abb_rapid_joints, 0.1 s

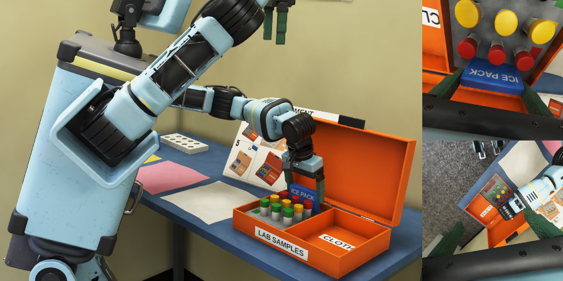R joints 152 9 -89 62 -53 115 -118, 429 -45 534, 0 0 -100, 0 100 0, 110. L joints 97 8 -86 73 64 -92 98, 570 33 88, 21 15 -97, -54 84 1, 100. Torso joints 466. Base. Camera 93 -1263 636, 15 95 -28, 99 -15 2
T_ROB_R: MoveAbsJ [152.5,8.9,-88.9,62.3,-52.8,115.0,-117.5], vmax, fine, tool0;
T_ROB_R: g_MoveTo 110.0;
T_ROB_L: MoveAbsJ [97.4,7.9,-86.0,73.3,63.6,-91.7,97.9], vmax, fine, tool0;
T_ROB_L: g_MoveTo 99.9;
Set_torso [465.7];
Set_base [0.0,0.0,0.0];

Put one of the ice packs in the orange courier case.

T_ROB_R: MoveAbsJ [152.7,8.9,-88.8,62.2,-52.8,115.1,-117.5], vmax, fine, tool0;
T_ROB_L: MoveAbsJ [97.7,7.9,-87.7,73.1,64.2,-90.3,98.3], vmax, fine, tool0;
T_ROB_L: g_MoveTo 88.0;
Set_torso [464.9];
Set_base [0.0,0.1,0.0];
